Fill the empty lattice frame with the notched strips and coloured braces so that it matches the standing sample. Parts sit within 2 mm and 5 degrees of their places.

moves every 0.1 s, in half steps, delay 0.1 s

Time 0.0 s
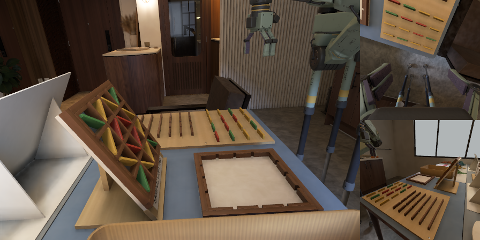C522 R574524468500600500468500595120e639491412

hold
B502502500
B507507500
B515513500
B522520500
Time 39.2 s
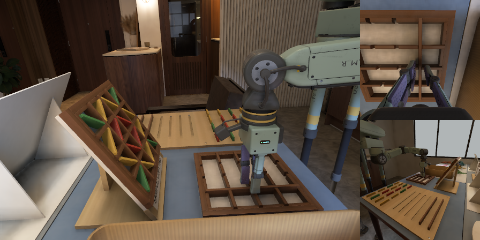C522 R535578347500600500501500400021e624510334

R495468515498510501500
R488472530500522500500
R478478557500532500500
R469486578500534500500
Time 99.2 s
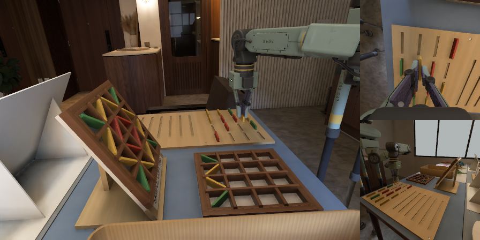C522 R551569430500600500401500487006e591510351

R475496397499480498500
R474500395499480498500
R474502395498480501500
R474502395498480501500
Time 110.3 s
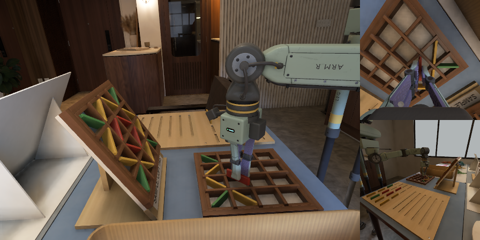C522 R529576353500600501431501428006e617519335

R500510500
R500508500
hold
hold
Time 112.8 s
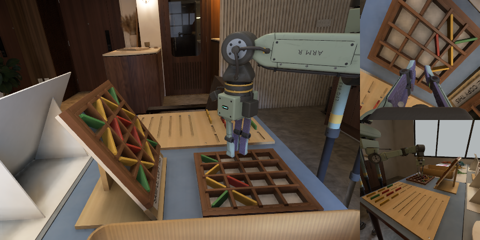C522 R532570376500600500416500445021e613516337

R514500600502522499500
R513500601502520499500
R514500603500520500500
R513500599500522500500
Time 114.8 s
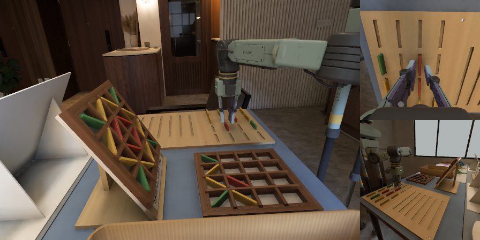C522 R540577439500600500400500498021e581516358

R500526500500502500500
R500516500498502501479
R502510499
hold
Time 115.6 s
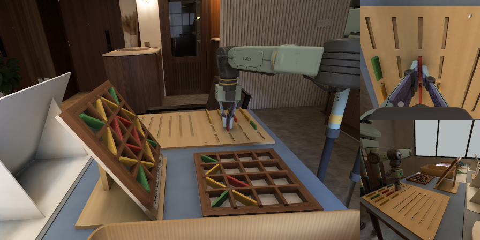C522 R540582439500600500400500498006e580518358

R500476500
R499452498
R498442485500510500500
R494448466500520500500
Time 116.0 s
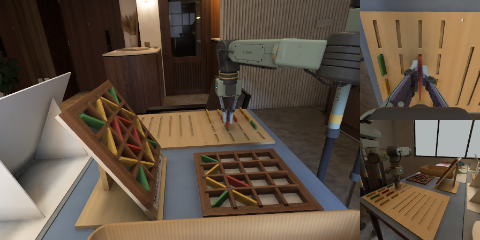C522 R540575438500600500400500499006e581516358

R491462441500524500500e534504467
R488476419499524498500e541512460
R484490410499524498500e548514456
R484498405500524500500e550514459
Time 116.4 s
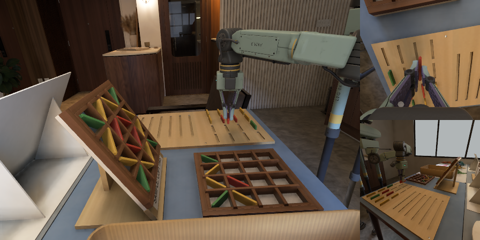C522 R538568424500600500401500517006e588515352

R485500402500524500500
R485500402500524500500
R483500403498524501500
R484502405498524501500
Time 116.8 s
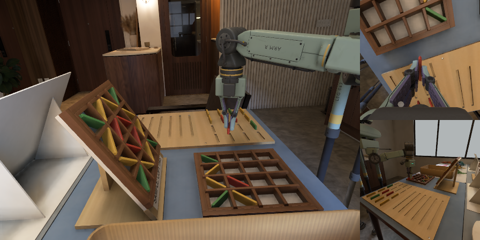C522 R534568401500600501407500537006e601519342

R485500402497524499500
R486500404499524498500
R484504405500524500500
R485508411498524501500
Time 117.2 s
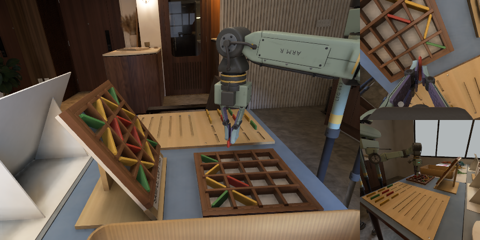C522 R531568382501600501414500551006e607521338

R488512428498524501500
R493516444498524501500
R496518465498520501500
R495518480498516501500
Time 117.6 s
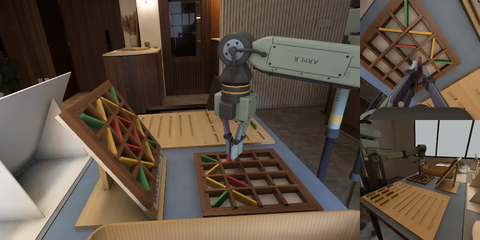C522 R529571367500600500425500566006e612524336

R498514492500510500500
R499510498
R500508500
hold
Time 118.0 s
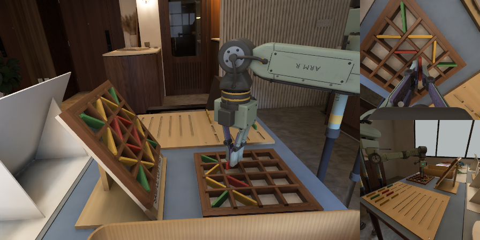C522 R528574366500600500428500570006e612526336

R500502500
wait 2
R500504500
R500506500
R500508500
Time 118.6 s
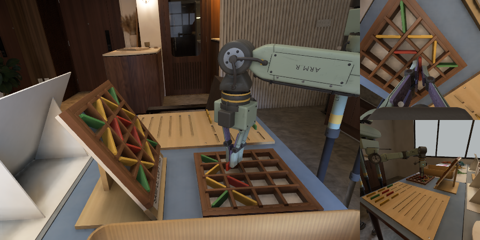C522 R528574366500600500428500570006e612526336

R500510500
R500512500
R500512500
R500512500
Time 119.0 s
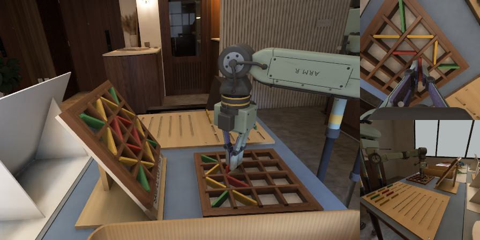C522 R528577366500600500428500570006e613527335

R500508500
R500504500
hold
hold
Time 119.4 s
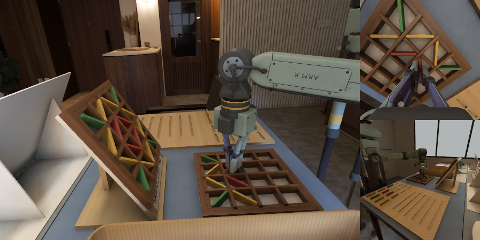C522 R528578366500600500428500570006e613528335

R500500500500500500515
hold
hold
hold
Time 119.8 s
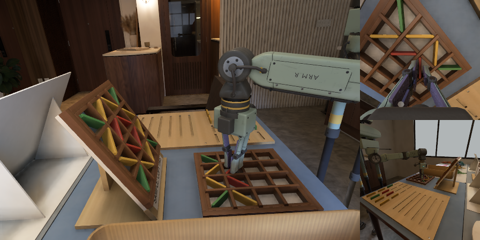C522 R528578366500600500428500570016e613528335

hold
hold
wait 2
R502488499
R501474502500498500500
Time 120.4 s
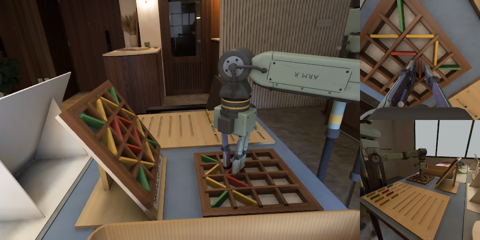C522 R528578366500600500428500570021e613528335

R500468516500490500500
R500472535500482500500
R497478559500480500500
R497486583500480500500
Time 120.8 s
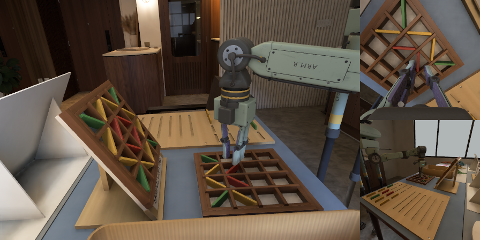C522 R529572370500600500423500564021e611525336

R496494601500478500500
R496498609500478500500
R497500610500478500500
R499500609500480500500e440494537
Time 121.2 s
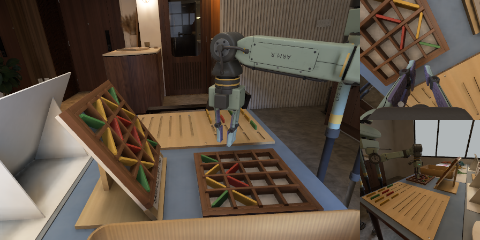C522 R528571390500600500414500551021e602522341

R499500614502480499500e438498541
R498500612502478499500
R497502610500478500500
R496500613501478502500
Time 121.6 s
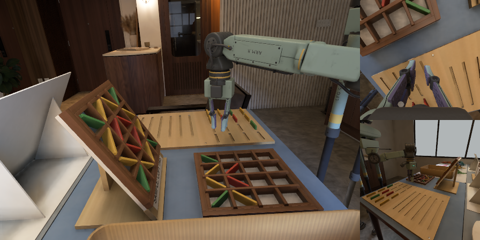C522 R527570414501600499407501537021e589520350

R498500612503478501500
R499500609502480499500
R496504601500480500500
R497508594501478502500
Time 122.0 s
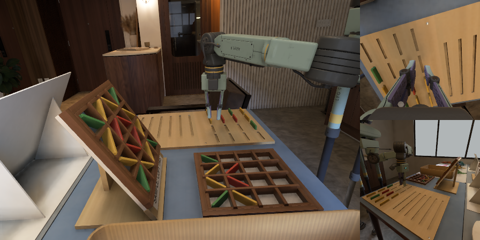C522 R527571439501600499402501522021e576517363

R498512575501478502500
R499516554501480502500
R498520533503482501500
R500522521502484499500
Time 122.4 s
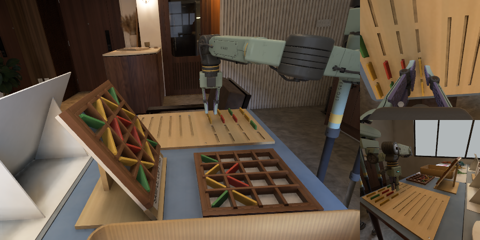C522 R526573455500600499400500506021e568516375

R500514507500490500500
R499508503
R500504500
hold
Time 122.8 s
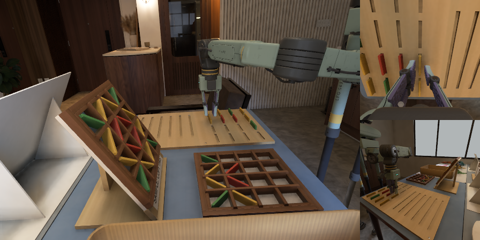C522 R526577458500600500400500498021e566518377

hold
hold
R500514500
R502528499
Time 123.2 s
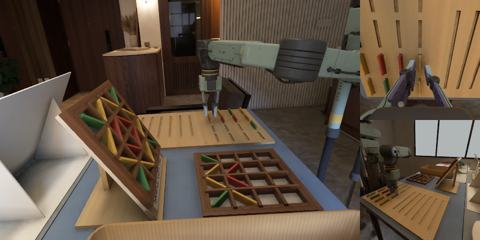C522 R526577458500600500400500498021e567518377

R502528499
R500516500500500500479
R500508500
R500504500
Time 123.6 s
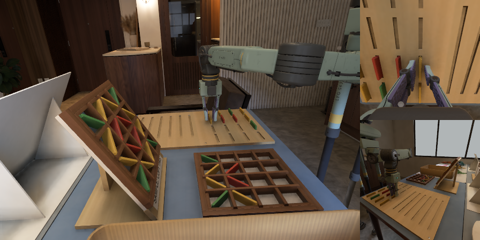C522 R527582458500600500400500498020e566520377

R500502500
hold
hold
hold
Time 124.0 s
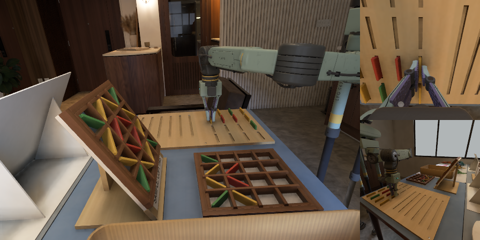C522 R527582458500600500400500498006e566520377

hold
R500476500
R499452498500502500500
R500442484500510500500
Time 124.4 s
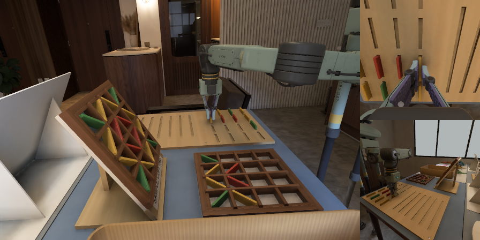C522 R526577458500600500400500499006e567518377

R502448467500520500500
R502460439500524500500
R501476418500524500500
R502488400500524500500e548514431
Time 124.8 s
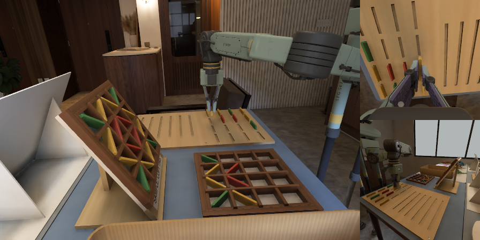C522 R527569448500600500401500512006e570515372

R503498394499524498500e552520430
R503500390499524498500
R503500390499524498500
R500500393500524500500
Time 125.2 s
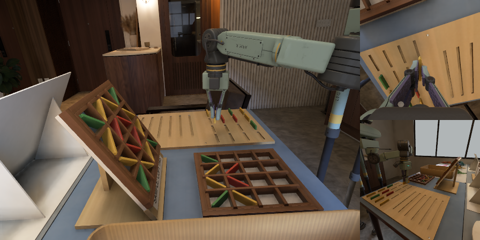C522 R527568425500600500405500530006e582518357

R500502389500524500500
R503502390497524499500
R503500390497524499500
R502502400500524500500
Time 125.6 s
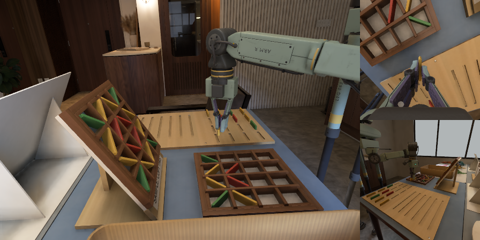C522 R528568398500600500413500549006e598521343

R501508409500524500500
R501514426498524501500
R503516445497522499500
R500518465497520499500
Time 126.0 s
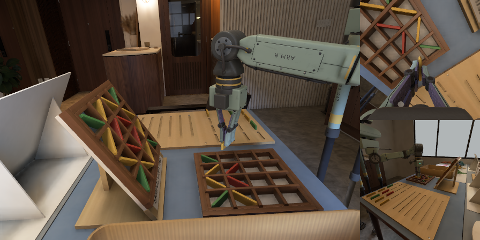C522 R528570383500600500422500562006e605523339

R501518481500516500500
R499514491500510500500
R499510498
R500508500
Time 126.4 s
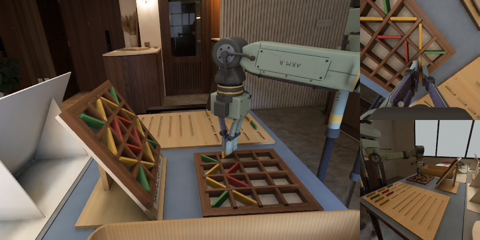C522 R528573379500600500428500570006e607526338

R501506502
hold
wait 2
R500502500
R500504500
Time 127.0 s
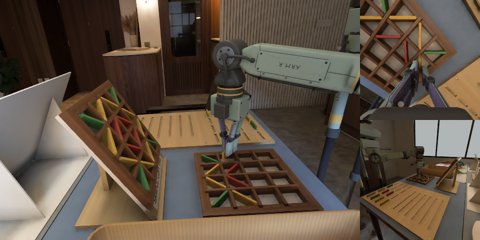C522 R528574379500600500428500570006e607526338

R500508500
R499510498
R499512498
R500514500
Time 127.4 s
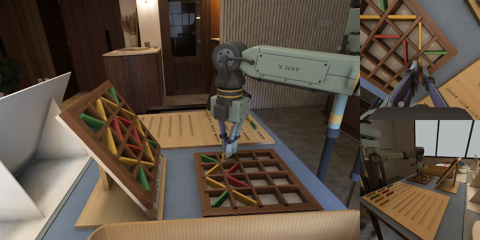C522 R528576379500600500428500570006e607527338

R500512500
R500508500
hold
hold
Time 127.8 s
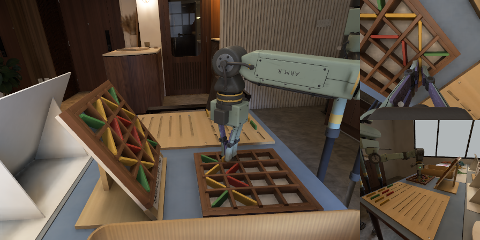C522 R528578379500600500428500570006e607528338

hold
R500500500500500500515
hold
hold
R500500500
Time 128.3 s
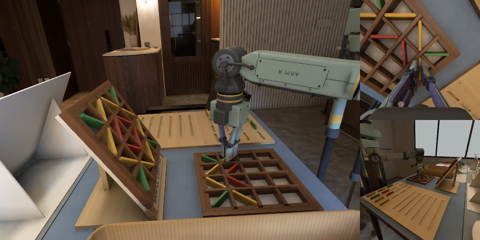C522 R528578379500600500428500570011e607528338

hold
hold
hold
hold
R500488500
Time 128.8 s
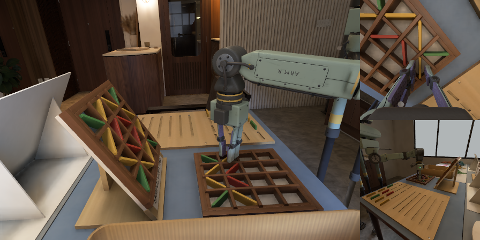C522 R528578379500600500428500570021e607528338

R501474502500498500500
R508468514500490500500
R515472530500482500500
R525478555500480500500
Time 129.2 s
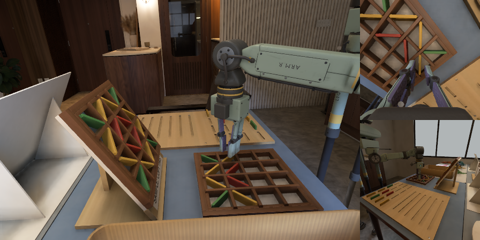C522 R529574380500600500426500567021e607526338

R534486575500480500500
R540494588500478500500
R544498595502478499500
R544500595502480499500e473498513
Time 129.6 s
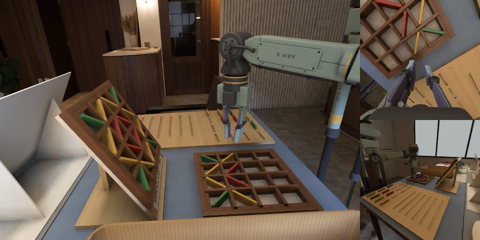C522 R536571395500600499416500555021e605522339

R545500594502480499500
R545500597500478500500
R545500597500478500500
R544500595502478499500
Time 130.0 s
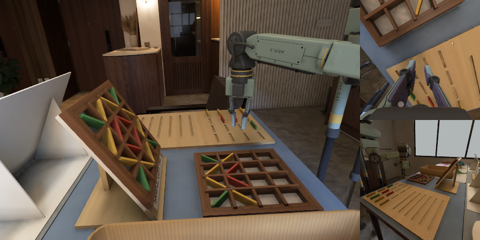C522 R546570418500600499408500539021e596519345

R544500595502478499500
R544500592502480499500
R544502592502480499500
R542504591502478499500
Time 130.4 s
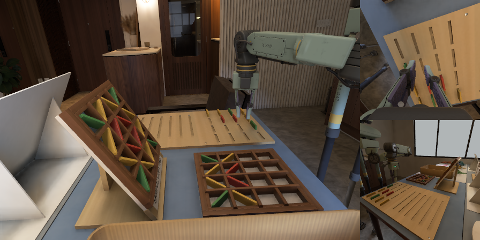C522 R555571436500600499403500526021e587515352

R538508585502478499500
R533512569502478499500
R524518549502480499500
R514520531503482501500
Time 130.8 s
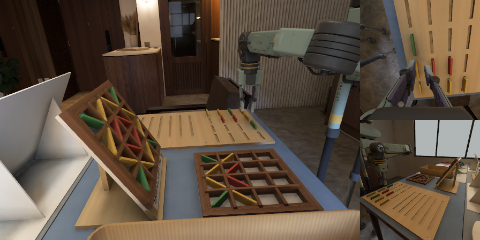C522 R563572454500600499400500510021e576511365

R507520517501484502500
R504514507500490500500
R501508502
hold
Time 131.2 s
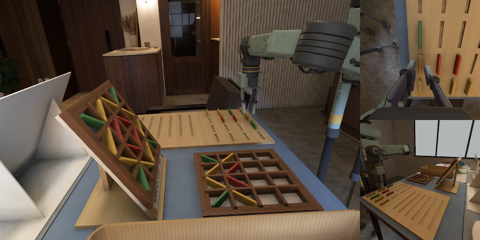C522 R566576459500600500400500498021e573511369

hold
hold
R500514500
R500528500
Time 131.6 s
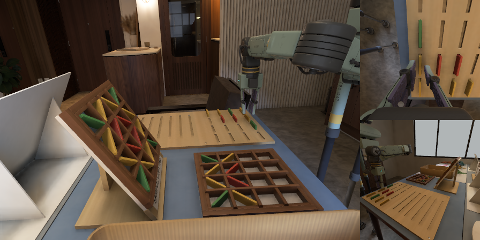C522 R565577459500600500400500498021e574511369

R500528500
R500518500500500500479
R501508502
R501504502
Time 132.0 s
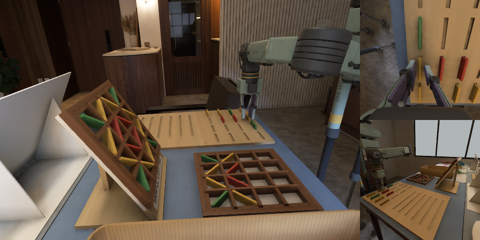C522 R565582459500600500400500498019e573513369

hold
hold
hold
hold
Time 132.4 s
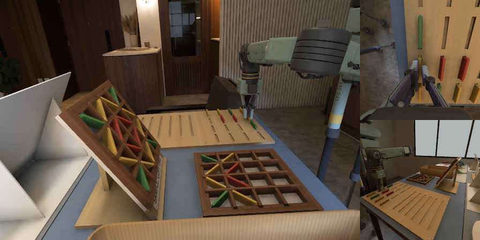C522 R566582459500600500400500498006e573514369

hold
R499476498
R498450497
R496442486500506500500
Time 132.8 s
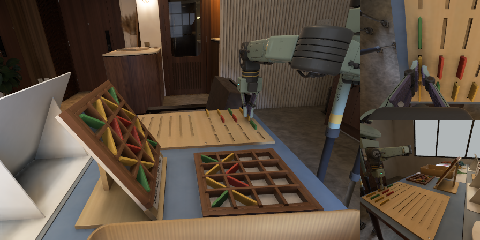C522 R565577458500600500400500498006e574511368

R494450469500512500500
R489462442500516500500
R485476418500516500500
R481488407500516500500
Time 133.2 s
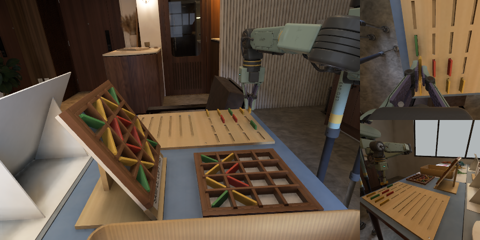C522 R564569449500600500400500508006e579509362

R479496401499516498500e566532431
R478500399499516498500
R480502398498516501500
R481502400498516501500
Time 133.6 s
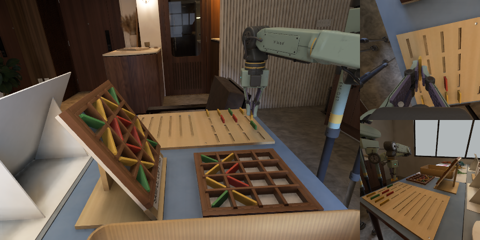C522 R559568428500600501402500519006e594516347

R479500401498516501500
R478500399497516499500
R480500398497516499500e570486473
R478500399498516501500e569484476
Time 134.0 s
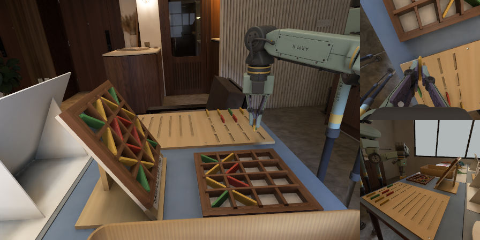C522 R555568406500600501405500531006e609521337

R480500398498516501500e560502479
R479502401500516500500e547514485
R478502399500516500500e540514489
R479500401498516501500e535494493
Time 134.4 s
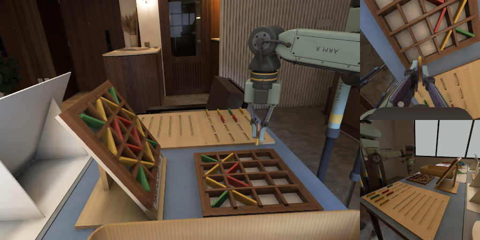C522 R550568381500600501410500544006e625522332

R479500401498516501500e533476497
R480498398498516501500e527482498
R480500398498516501500
R481504404498516501500
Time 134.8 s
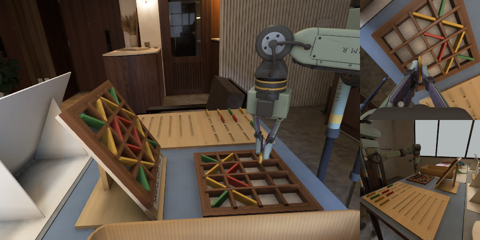C522 R546568362500600501415500553006e630519332

R482508413498516501500
R485512426498516501500
R488516447498516501500
R492518466498516501500
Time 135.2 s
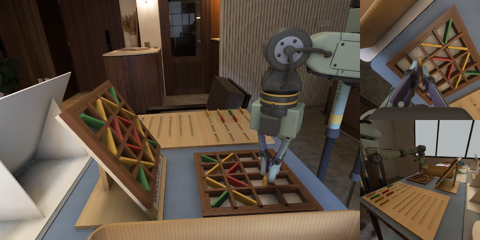C522 R543570344500600501422500563006e631521331

R494518482500514500500
R498516492500508500500
R499512498
R501508502
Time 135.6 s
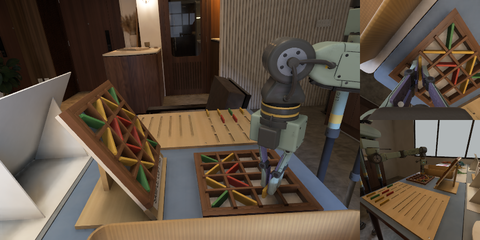C522 R542574341500600501428500569006e631524331

R501504502
R500502500
hold
hold
hold
